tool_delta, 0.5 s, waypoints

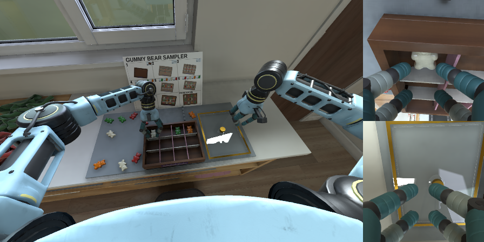R 252 434 301, 0 100 0, -99 0 -11, 11, tips 19 -13 131, 19 14 131, -19 14 131, -19 -14 131. L -145 537 290, 3 87 -49, 99 5 15, 27, tips 18 21 130, 19 -22 130, -19 -21 131, -19 21 131. Base. Camera 593, 0 83 56, 100 0 0

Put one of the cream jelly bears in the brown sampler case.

R500499500500500500501t500500500i500499500m500500500r500500500 L485498470491505483498t500500500i500501500m500504499r500496499 B500500500
